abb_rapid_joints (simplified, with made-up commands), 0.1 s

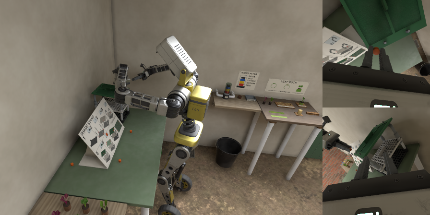R joints 89 64 -113 73 11 54 -83, 558 -285 264, 45 88 -16, 75 -47 -47, 36. L joints 97 14 -85 78 87 -87 34, 522 -2 291, 21 -12 -97, -51 -86 -1, 17. Torso joints 462. Base. Camera -225 1187 1073, 28 -79 -55, -93 -37 6
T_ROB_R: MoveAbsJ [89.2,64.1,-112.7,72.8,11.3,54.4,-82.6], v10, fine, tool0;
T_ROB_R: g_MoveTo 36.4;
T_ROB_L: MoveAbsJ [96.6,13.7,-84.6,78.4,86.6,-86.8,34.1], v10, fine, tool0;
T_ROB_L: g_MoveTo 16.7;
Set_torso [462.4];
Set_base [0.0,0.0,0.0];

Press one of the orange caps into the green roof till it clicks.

T_ROB_R: MoveAbsJ [89.2,64.1,-112.7,72.8,11.3,54.4,-82.7], v10, fine, tool0;
T_ROB_L: MoveAbsJ [96.3,9.1,-85.9,74.0,86.4,-84.3,34.4], v300, fine, tool0;
T_ROB_L: g_MoveTo 0.0;
